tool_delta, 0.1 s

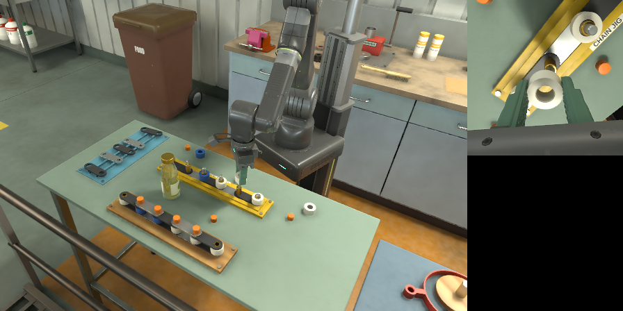R 45 728 848, 0 100 0, -22 0 97, 35. Base. Camera 1689, 2 61 80, 100 -3 0

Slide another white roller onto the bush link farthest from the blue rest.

R502507508500500500490 B500500500
